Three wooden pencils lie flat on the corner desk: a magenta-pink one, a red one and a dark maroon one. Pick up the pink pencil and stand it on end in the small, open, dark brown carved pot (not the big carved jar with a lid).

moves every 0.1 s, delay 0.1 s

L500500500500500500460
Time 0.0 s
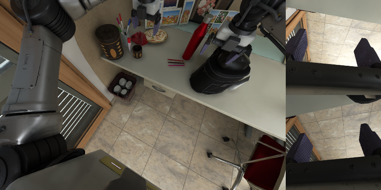C568 R572580323500600500589500454094e598546246 L501580364500600500589500454094e430545325

L504504502499497500460
L509510504499493499460
L516517506498489498460
L522522508497486498460
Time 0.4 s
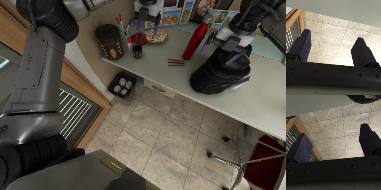C568 R572580323500600500589500454094e598546246 L504583365501600499592498460075e432547325

L524525509496483498460
L524525508496482497460
L523525507496482497464
L523524506496483498500
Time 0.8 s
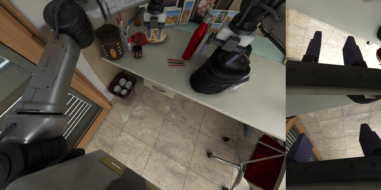C568 R572580323500600500589500454094e598546246 L514594369506600493599493485039e442553326

L522523505496483498500
L522523504497482497500
L520522503497482497500
L520521503496483497500
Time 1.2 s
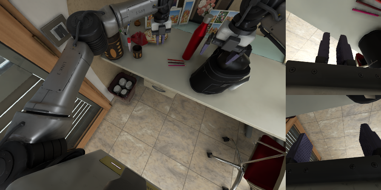C568 R572580323500600500589500454094e598546246 L523604371512599490599490512017e453559325

L520521502496483497500
L519521501496483498500
L518519501496483498500
L517519501496482497500
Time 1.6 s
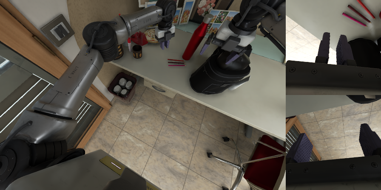C568 R572580323500600500589500454094e598546246 L532613372518598487592488538017e461566323

L516518500497482497500
L516518500497483498500
L516517499496483498500
L515517498496483497500
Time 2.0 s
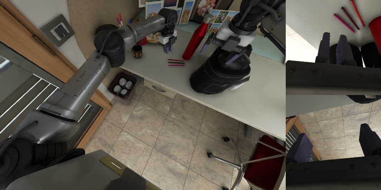C568 R572580323500600500589500454094e598546246 L539621372525596487578488561017e468571321

L513516499496482497500
L512516499496482498500
L513514498496483498500
L512514498496483497500
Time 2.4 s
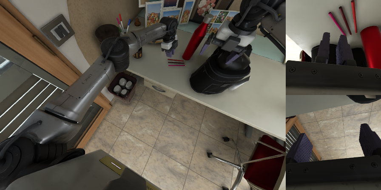C568 R572580323500600500589500454094e598546246 L545628371531594489559490580017e472576319

L511514498497483497500
L509513498497483498500
L509513498496482498500
L509512498496482497500
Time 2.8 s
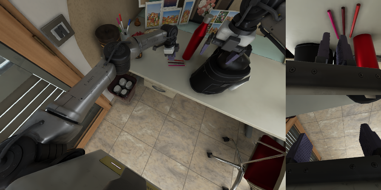C568 R572580323500600500589500454094e598546246 L549634370537593493535493593017e473580319

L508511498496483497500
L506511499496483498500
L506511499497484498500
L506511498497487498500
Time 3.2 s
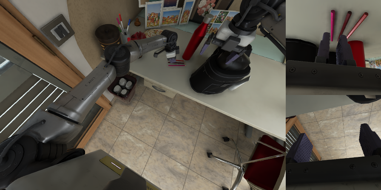C568 R572580323500600500589500454094e598546246 L553639370542591498509498600017e472583319

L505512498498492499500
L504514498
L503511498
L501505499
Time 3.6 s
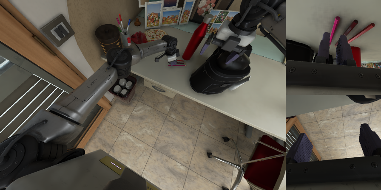C568 R572580323500600500589500454094e598546246 L555644369543590500499500600017e473586317

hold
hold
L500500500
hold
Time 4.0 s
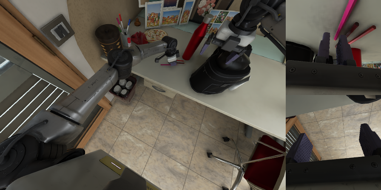C568 R572580323500600500589500454094e598546246 L555645369543590500499500600017e474586317

L493500501
L483500502
L473500504500499501500e468491515
L468500504500500503500
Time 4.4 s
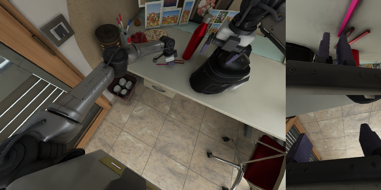C568 R572580323500600500589500454094e598546246 L550645369543590500499500600017e469586319

L472500503500500503500
L480501502500500502500
L489501501
hold
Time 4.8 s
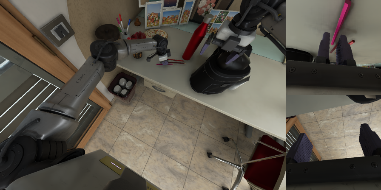C568 R572580323500600500589500454094e598546246 L539645370540592501499500600017e457582324

L499500501
L500500500
hold
L494501501500500501500
L486502502
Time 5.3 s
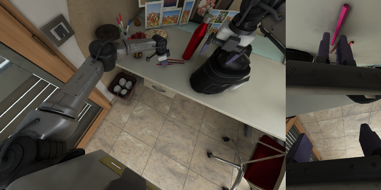C568 R572580323500600500589500454094e598546246 L539645370540592501499500600017e456582324

L483503502499499501500
L486503502
L493502501
L497501500
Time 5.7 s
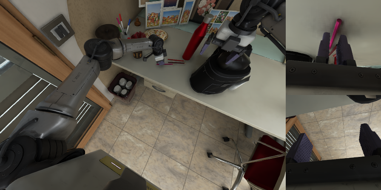C568 R572580323500600500589500454094e598546246 L533646371538592500498501600017e451582325

L499500500
hold
hold
L500501500
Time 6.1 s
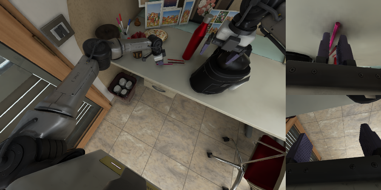C568 R572580323500600500589500454094e598546246 L532646371538592500498501600017e450582326

L498503500501500500500
L497505500
L498506500
L500506499
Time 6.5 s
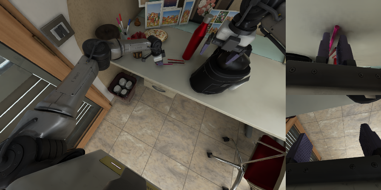C568 R572580323500600500589500454094e598546246 L531648371538592501498500600017e449582326

L501505499
L500505500
L500500500
hold
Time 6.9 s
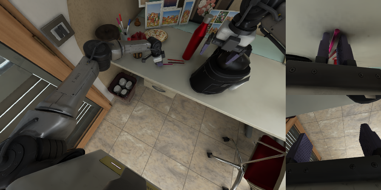C568 R572580323500600500589500454094e598546246 L531649371539592501498500600017e449584326

hold
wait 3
L500499500500500499483
hold
hold
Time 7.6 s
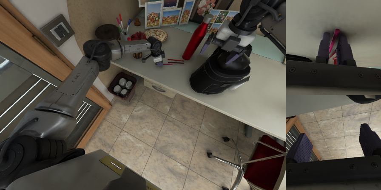C568 R572580323500600500589500454094e598546246 L531649371539592501498500600017e449583326

hold
hold
hold
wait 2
L498491501501500501500
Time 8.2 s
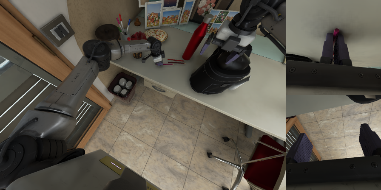C568 R572580323500600500589500454094e598546246 L531649371539592501498500600007e449583326

L496482502501502503500
L493477505503505507500
L491477506505507511500
L488476506506508514500
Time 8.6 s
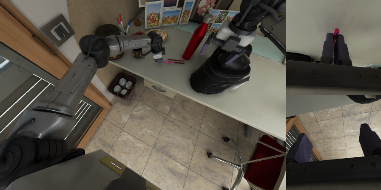C568 R572580323500600500589500454094e598546246 L529641373532595502503496600007e449579326

L485476508506509514500
L483476510506509514500
L482476511506509514500
L481476512506509514500
